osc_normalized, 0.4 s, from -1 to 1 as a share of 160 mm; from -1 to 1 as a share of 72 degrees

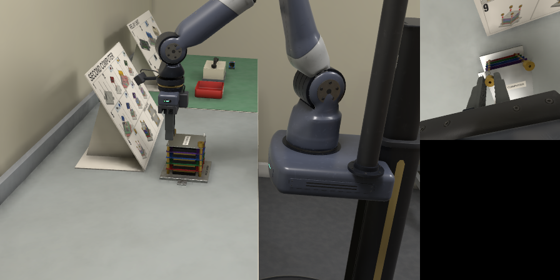R 444 131 123, 0 0 -100, 3 -100 0, 17. Base. Camera 263 1322 605, 6 -92 -38, -100 -8 4

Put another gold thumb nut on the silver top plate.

[0.020, 0.003, -0.053, 0.000, 0.000, 0.000, 0.79, 0.000, 0.000, 0.000]
